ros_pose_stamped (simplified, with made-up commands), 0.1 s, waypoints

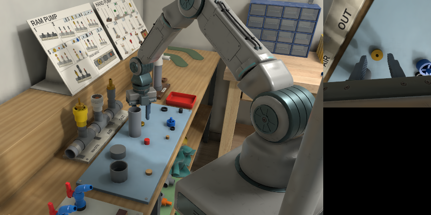R 624 -18 827, 0 0 -100, -30 -95 0, 42. Base. Camera -204 589 1433, 67 -57 -48, -64 -77 4
pose: {position: {x: 0.6245, y: -0.0184, z: 0.8274}, orientation: {x: -0.989, y: 0.150, z: 0.002, w: 0.001}}
gripper: {position: 0.0424}
base: {forward: 0.0000, left: 0.0000, turn_left: 0.000}

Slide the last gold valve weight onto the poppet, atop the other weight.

pose: {position: {x: 0.6249, y: -0.0183, z: 0.8069}, orientation: {x: -0.989, y: 0.146, z: -0.001, w: 0.000}}
base: {forward: 0.0000, left: 0.0000, turn_left: -0.001}
